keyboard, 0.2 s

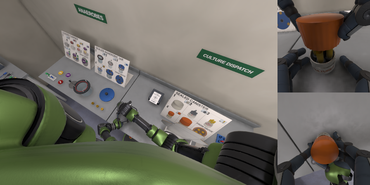R -129 874 250, 0 100 0, 64 0 -77, 51, tips 0 -33 144, 12 35 147, -12 35 146. L -130 950 245, 46 34 82, 83 16 -54, 76, tips 0 47 146, 12 -50 147, -12 -41 147. Base. Camera 1789, 0 89 45, 100 0 0

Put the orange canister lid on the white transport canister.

R> x15 L> x14 thumb 0 -16 0 index 0 -1 1 middle 0 2 2
